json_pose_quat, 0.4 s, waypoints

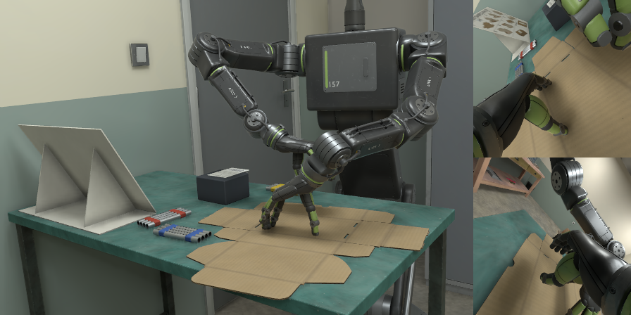R 409 -6 96, 13 36 -92, -3 93 36, 60, tips 15 9 124, 21 84 125, 4 84 125, -12 85 122, -28 87 109. L 552 -24 15, 3 -3 -100, 13 99 -2, 96, tips 16 11 122, 21 -106 124, 4 -107 125, -13 -107 121, -28 -104 102. Base. Camera 1549 375 399, -86 -46 -19, -46 88 -6
{"right": {"position": [0.409, -0.006, 0.096], "rotation": [0.065, -0.002, 0.981, 0.184], "gripper": 0.060, "thumb": [0.015, 0.009, 0.124], "index": [0.021, 0.084, 0.125], "middle": [0.004, 0.084, 0.125], "ring": [-0.012, 0.085, 0.122], "little": [-0.028, 0.087, 0.109]}, "left": {"position": [0.552, -0.024, 0.015], "rotation": [0.018, 0.066, 0.998, -0.013], "gripper": 0.096, "thumb": [0.016, 0.011, 0.122], "index": [0.021, -0.106, 0.124], "middle": [0.004, -0.107, 0.125], "ring": [-0.013, -0.107, 0.121], "little": [-0.028, -0.104, 0.102]}, "base": [0.000, 0.000, 0.000]}

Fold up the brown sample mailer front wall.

{"right": {"position": [0.346, -0.005, 0.091], "rotation": [0.010, 0.006, 0.982, 0.187], "index": [0.021, 0.085, 0.125]}, "left": {"position": [0.545, -0.020, -0.007], "rotation": [0.006, 0.068, 0.998, 0.016], "gripper": 0.088, "thumb": [0.018, 0.007, 0.123], "index": [0.021, -0.105, 0.124], "middle": [0.005, -0.104, 0.127], "ring": [-0.012, -0.107, 0.121], "little": [-0.028, -0.105, 0.102]}}
